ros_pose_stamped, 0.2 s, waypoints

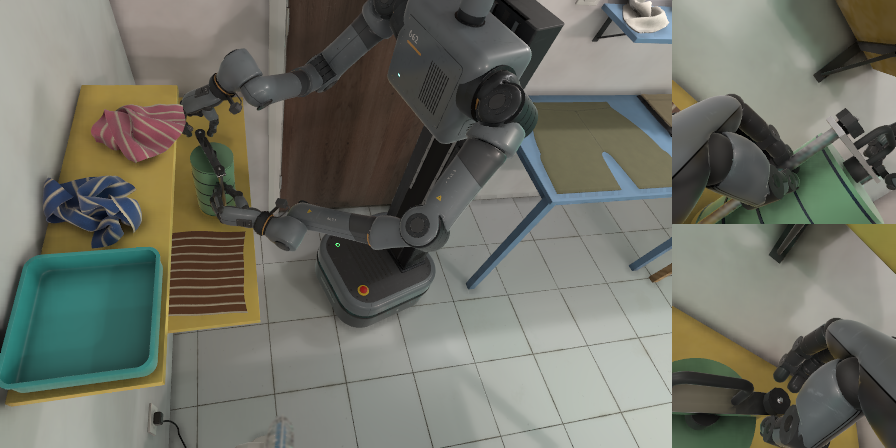R 627 -208 234, 4 -3 -100, 91 -41 5, 35, tips 17 21 123, 26 72 124, 6 72 124, -13 40 67. L 618 -77 148, 2 -100 1, -100 -2 0, 0, tips 17 -42 123, 24 -53 124, 6 -51 124, -13 -55 121. Base. Camera 768 619 1026, -36 -45 -82, -88 45 14
right_pose: {position: {x: 0.6269, y: -0.2081, z: 0.2339}, orientation: {x: 0.840, y: 0.542, z: 0.010, w: 0.023}}
right_gripper: {position: 0.0346}
right_thumb: {thumb_x: 0.0167, thumb_y: 0.0211, thumb_z: 0.1234}
right_index: {index_x: 0.0258, index_y: 0.0721, index_z: 0.1242}
right_middle: {middle_x: 0.0056, middle_y: 0.0723, middle_z: 0.1244}
right_ring: {ring_x: -0.0131, ring_y: 0.0402, ring_z: 0.0666}
left_pose: {position: {x: 0.6176, y: -0.0769, z: 0.1479}, orientation: {x: 0.503, y: -0.493, z: 0.508, w: 0.496}}
left_gripper: {position: 0.0000}
left_thumb: {thumb_x: 0.0170, thumb_y: -0.0417, thumb_z: 0.1231}
left_index: {index_x: 0.0240, index_y: -0.0531, index_z: 0.1245}
left_middle: {middle_x: 0.0056, middle_y: -0.0508, middle_z: 0.1238}
left_ring: {ring_x: -0.0133, ring_y: -0.0549, ring_z: 0.1207}
base: {forward: 0.0000, left: 0.0000, turn_left: 0.000}

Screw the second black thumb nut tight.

right_pose: {position: {x: 0.6266, y: -0.2067, z: 0.2347}, orientation: {x: 0.795, y: 0.606, z: 0.016, w: 0.019}}
right_gripper: {position: 0.0351}
right_thumb: {thumb_x: 0.0161, thumb_y: 0.0207, thumb_z: 0.1234}
right_index: {index_x: 0.0260, index_y: 0.0722, index_z: 0.1242}
right_middle: {middle_x: 0.0056, middle_y: 0.0720, middle_z: 0.1244}
right_ring: {ring_x: -0.0131, ring_y: 0.0402, ring_z: 0.0667}
left_pose: {position: {x: 0.6171, y: -0.0755, z: 0.1487}, orientation: {x: 0.504, y: -0.492, z: 0.508, w: 0.496}}
left_thumb: {thumb_x: 0.0227, thumb_y: -0.0655, thumb_z: 0.1128}
left_index: {index_x: 0.0220, index_y: -0.0336, index_z: 0.1151}
left_middle: {middle_x: 0.0056, middle_y: -0.0526, middle_z: 0.1248}
left_ring: {ring_x: -0.0133, ring_y: -0.0491, ring_z: 0.1179}
